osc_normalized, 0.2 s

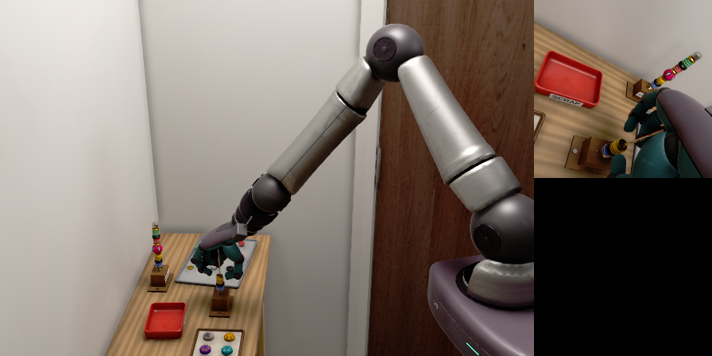R 461 -377 73, 0 0 -100, 83 -56 0, 16, tips 17 25 107, 17 69 108, 7 44 73, -10 41 64, -21 39 58. Base. Camera 655 788 829, -23 -88 -41, -97 26 -2

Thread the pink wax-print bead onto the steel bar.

[-0.003, -0.007, 0.000, 0.000, 0.000, 0.000, 0.67, 0.000, 0.000, 0.000, 0.000, 0.000, 0.000, -0.006, -0.001, 0.007, 0.000, -0.001, 0.010, 0.000, 0.000, 0.000, 0.000, 0.000, 0.000]
